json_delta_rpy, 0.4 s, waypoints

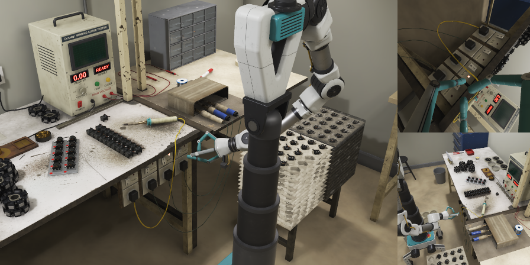R 427 -112 722, 83 33 -45, 39 24 89, 8, tips 0 0 200, 14 8 146, -14 8 146. Base. Camera -679 1063 1785, 58 -64 -51, -75 -67 0

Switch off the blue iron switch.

{"arm": {"position": {"x": 20.1, "y": 70.7, "z": -20.9}, "rotation": {"roll": 8.8, "pitch": -9.1, "yaw": -23.4}, "thumb": {"thumb_x": 0.0, "thumb_y": 0.3, "thumb_z": 0.2}, "index": {"index_x": 0.0, "index_y": 0.2, "index_z": 0.3}, "middle": {"middle_x": -0.1, "middle_y": 0.4, "middle_z": -0.3}}, "base": {"forward": 0.1, "left": 0.0, "turn_left": 0.0}}
